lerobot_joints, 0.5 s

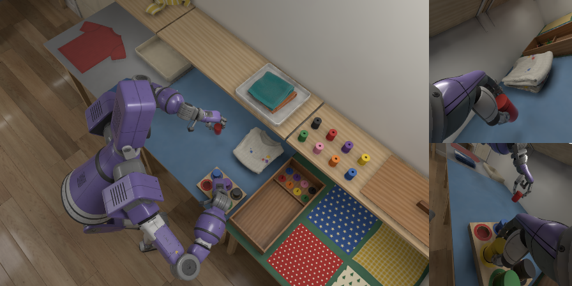R joints 62 64 -49 120 82 -52 -29, 415 -153 793, 3 7 -100, 34 94 7, 33, tips 15 22 125, 24 70 126, 6 70 126, -10 43 56. L joints 70 53 -54 126 21 -68 56, 529 149 847, 25 -4 -97, -95 17 -26, 35, tips 15 -21 124, 24 -71 125, 6 -71 125, -10 -42 56. Torso joints 360. Base. Camera 200 -678 2353, 17 44 -88, 94 -34 1
{"right_j1.pos": 62.0, "right_j2.pos": 63.9, "right_j3.pos": -48.5, "right_j4.pos": 120.3, "right_j5.pos": 81.9, "right_j6.pos": -51.5, "right_j7.pos": -28.9, "right_grip.pos": 35, "right_thumb_x.pos": 15.3, "right_thumb_y.pos": 21.6, "right_thumb_z.pos": 124.5, "right_index_x.pos": 24.2, "right_index_y.pos": 69.7, "right_index_z.pos": 125.6, "right_middle_x.pos": 5.5, "right_middle_y.pos": 70.1, "right_middle_z.pos": 125.6, "right_ring_x.pos": -10.0, "right_ring_y.pos": 42.6, "right_ring_z.pos": 56.1, "left_j1.pos": 70.1, "left_j2.pos": 52.9, "left_j3.pos": -53.5, "left_j4.pos": 126.1, "left_j5.pos": 21.0, "left_j6.pos": -67.8, "left_j7.pos": 55.8, "left_grip.pos": 36, "left_thumb_x.pos": 15.3, "left_thumb_y.pos": -20.9, "left_thumb_z.pos": 124.0, "left_index_x.pos": 23.8, "left_index_y.pos": -71.2, "left_index_z.pos": 125.4, "left_middle_x.pos": 6.0, "left_middle_y.pos": -70.7, "left_middle_z.pos": 125.0, "left_ring_x.pos": -9.9, "left_ring_y.pos": -42.3, "left_ring_z.pos": 56.5, "t1.pos": 360.3, "forward.pos": 0.0, "left.pos": 0.0, "turn_left.pos": 0.0}

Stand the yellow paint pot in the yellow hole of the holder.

{"right_j1.pos": 62.3, "right_j2.pos": 63.9, "right_j3.pos": -51.1, "right_j4.pos": 119.2, "right_j5.pos": 81.3, "right_j6.pos": -49.4, "right_j7.pos": -29.8, "right_grip.pos": 20, "right_thumb_x.pos": 16.3, "right_thumb_y.pos": 33.0, "right_thumb_z.pos": 121.8, "right_index_x.pos": 23.4, "right_index_y.pos": 64.6, "right_index_z.pos": 124.6, "right_middle_x.pos": 5.6, "right_middle_y.pos": 64.7, "right_middle_z.pos": 124.1, "right_ring_x.pos": -10.0, "right_ring_y.pos": 42.3, "right_ring_z.pos": 56.8, "left_j1.pos": 70.2, "left_j2.pos": 52.9, "left_j3.pos": -53.5, "left_j4.pos": 126.2, "left_j5.pos": 21.0, "left_j6.pos": -67.9, "left_j7.pos": 55.8, "left_grip.pos": 21, "left_thumb_x.pos": 16.1, "left_thumb_y.pos": -32.5, "left_thumb_z.pos": 121.7, "left_index_x.pos": 23.2, "left_index_y.pos": -64.7, "left_index_z.pos": 124.3, "left_middle_x.pos": 5.9, "left_middle_y.pos": -65.8, "left_middle_z.pos": 123.6, "left_ring_x.pos": -9.9, "left_ring_y.pos": -42.4, "left_ring_z.pos": 56.4, "t1.pos": 359.8, "forward.pos": 0.0, "left.pos": -0.1, "turn_left.pos": 0.0}
